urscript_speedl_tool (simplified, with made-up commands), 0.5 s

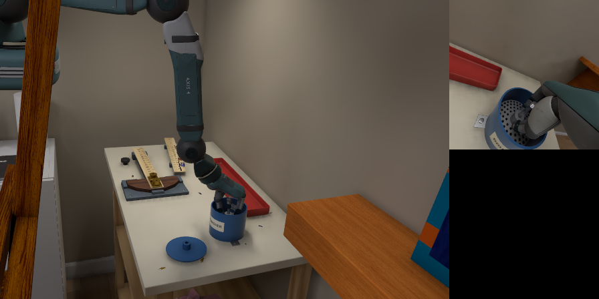R 58 557 950, 0 99 12, 100 0 -7, 9, tips 15 29 125, 15 61 126, 7 45 64. Camera 618, 3 36 93, 100 -8 0

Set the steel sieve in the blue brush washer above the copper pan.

speedl(in_tool([0.000, 0.000, 0.000, 0.00, 0.00, 0.00]), a=5)
rq_move(173)
set_thumb([0.000, -0.030, 0.000])
set_index([0.000, 0.038, -0.001])
set_middle([0.000, -0.002, 0.012])
